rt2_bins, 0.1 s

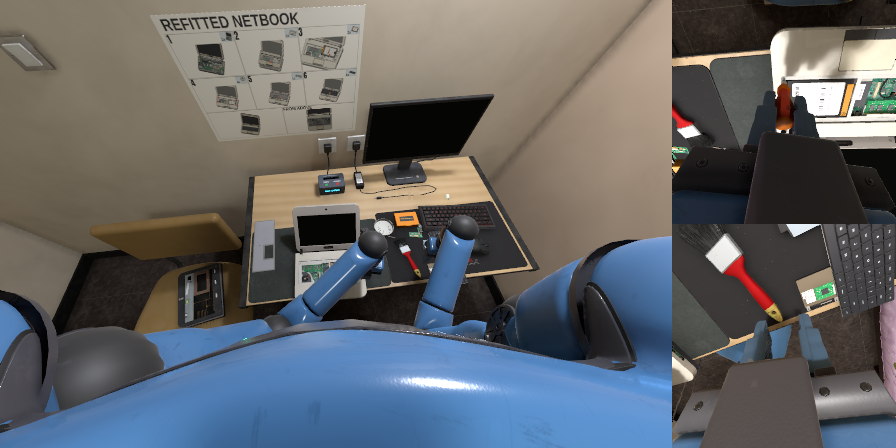R 357 -363 855, 0 1 -100, -18 -98 -1, 32. L 327 -117 860, 0 1 -100, 22 98 0, 20. Base. Head -5 60. Camera 95 -5 1614, 50 -4 -87, -8 -100 0

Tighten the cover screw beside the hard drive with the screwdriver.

0 128 128 128 128 128 128 167 128 128 129 128 128 92 255 128 128 128 128 128
